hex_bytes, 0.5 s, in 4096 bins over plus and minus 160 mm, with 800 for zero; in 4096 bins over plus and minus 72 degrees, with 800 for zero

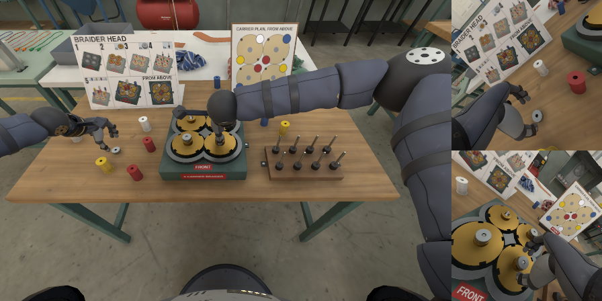R -20 447 419, 1 100 0, -2 0 100, 44, tips 15 17 124, 24 77 125, 6 76 125, -10 40 66, -22 39 59. L -419 509 444, 0 100 0, 4 0 -100, 50, tips 15 -14 124, 24 -79 126, 6 -79 125, -10 -40 66, -21 -39 59. Base. Head 0 52. Camera 571, 0 78 62, 100 0 0

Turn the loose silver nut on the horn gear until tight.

7F981989A8038097E58AB8008008008008008008008008008008008008008008008008008008008008007AC800800800800800800800800800800800800800800800800800800800800
